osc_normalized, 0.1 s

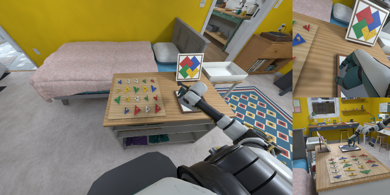R 467 -483 73, 17 19 -97, 78 -63 1, 12, tips 15 28 125, 15 65 125, 6 43 75, -10 40 66, -22 39 59. Base. Camera 99 -37 636, 59 -27 -76, -39 -92 2

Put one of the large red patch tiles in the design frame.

[-0.017, 0.173, 0.002, -0.041, 0.023, 0.223, 0.76, 0.000, 0.000, 0.000, 0.000, 0.000, 0.000, 0.000, 0.000, 0.000, 0.000, 0.000, 0.000, 0.000, 0.000, 0.000, 0.000, 0.000, 0.000]
